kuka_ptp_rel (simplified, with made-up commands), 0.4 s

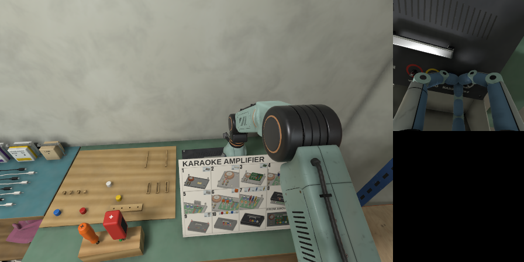R joints -4 49 77 -1 48 105, 593 39 78, 0 -1 -100, -18 -98 1, 2, tips 0 -9 132, 7 4 132, -9 5 133. Torso joints 301. Base. Camera 55 209 762, 75 -1 -66, -2 -100 0

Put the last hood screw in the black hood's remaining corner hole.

PTP_REL {A1 -0.01, A2 -1.69, A3 0.14, A4 0.02, A5 1.56, A6 -0.02}
GRIP(0.0)
